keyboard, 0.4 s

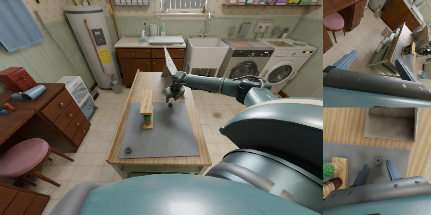R 64 495 581, -12 94 33, 94 0 35, 50. L -523 227 -29, 0 64 77, 89 -35 29, 110. Base. Head -32 44. Camera 573, 0 70 72, 100 0 0

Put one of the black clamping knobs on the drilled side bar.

R> d2 f6 w2 q1
